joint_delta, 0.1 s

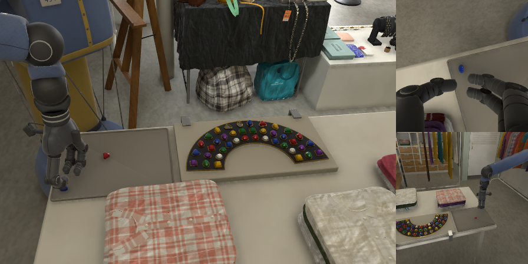R joints 117 48 -124 117 -75 3 29, 692 -340 29, 8 -11 -99, -59 80 -14, 19, tips 0 -22 159, 15 20 160, -15 20 160. Torso joints 520. Base. Camera 1338 -530 725, -52 54 -66, 70 71 3

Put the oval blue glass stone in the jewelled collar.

R488507493505499478523500t500500500i500500500m500500500 B500500500
